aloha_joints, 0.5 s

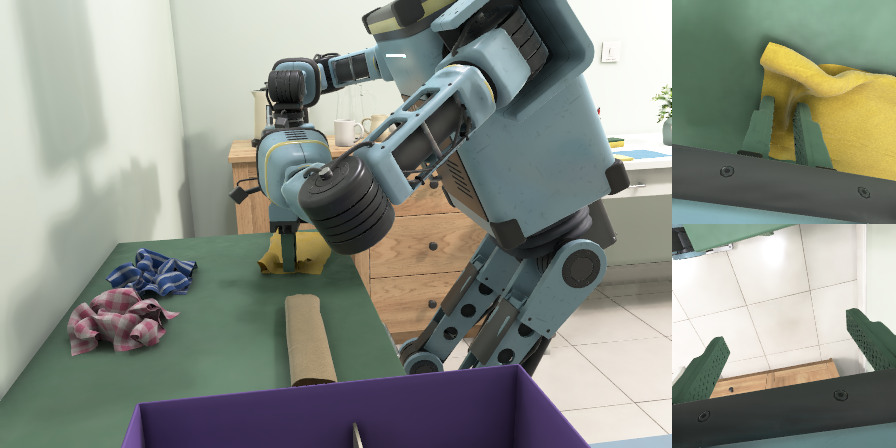R joints 99 60 -85 135 78 -90 -17, 356 -239 882, -1 0 -100, 100 1 -1, 110. L joints 79 29 -77 117 58 -99 73, 379 91 794, 0 1 -100, -16 -99 -1, 19. Torso joints 417. Base. Camera 393 1085 1153, -10 -95 -28, -99 11 -4
[1.371, 0.509, -1.339, 2.043, 1.018, -1.725, 1.266, 0.18, 1.733, 1.054, -1.476, 2.351, 1.370, -1.563, -0.288, 1.00, 0.417, 0.000, 0.000, 0.000]

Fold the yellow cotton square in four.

[1.366, 0.499, -1.342, 2.039, 1.010, -1.719, 1.272, 0.07, 1.734, 1.053, -1.476, 2.351, 1.371, -1.563, -0.288, 1.00, 0.417, 0.000, 0.000, 0.000]
